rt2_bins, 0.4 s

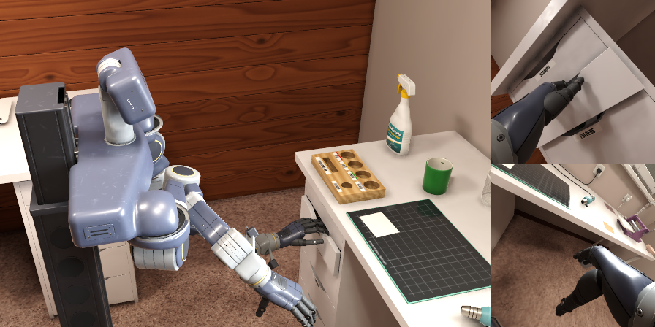R 346 -247 277, 3 1 -100, 92 -39 2, 96, tips 15 -12 123, 21 106 124, 4 106 125, -13 107 122, -28 104 102. L 624 257 20, 80 8 -60, -60 -4 -80, 12, tips 69 -87 87, 30 -111 119, 5 -119 126, -19 -112 120, -42 -96 103. Base. Camera 36 -1090 1254, 21 82 -53, 97 -25 0

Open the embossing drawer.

0 128 128 128 128 128 128 0 128 128 128 128 128 128 128 128 128 128 128 128 128 128 128 120 128 130 128 128 128 229 128 128 128 128 127 128 128 128 128 128 128 128 128 129 128 128 128 128
